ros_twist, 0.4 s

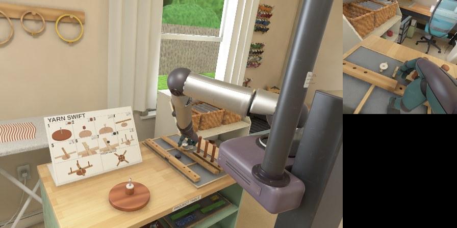R 647 5 859, 41 11 -91, 25 -97 0, 52, tips 15 13 124, 24 80 125, 6 81 125, -10 40 66, -21 39 59. Camera -418 611 1479, 85 -40 -35, -40 -91 9

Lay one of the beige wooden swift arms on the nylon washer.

twist: {linear: {x: 0.037, y: -0.026, z: -0.048}, angular: {x: 0.00, y: 0.00, z: 0.00}}
gripper: {position: 0.052}
thumb: {thumb_x: 0.000, thumb_y: 0.000, thumb_z: 0.000}
index: {index_x: 0.000, index_y: 0.000, index_z: 0.000}
middle: {middle_x: 0.000, middle_y: 0.000, middle_z: 0.000}
ring: {ring_x: 0.000, ring_y: 0.000, ring_z: 0.000}
little: {little_x: 0.000, little_y: 0.000, little_z: 0.000}
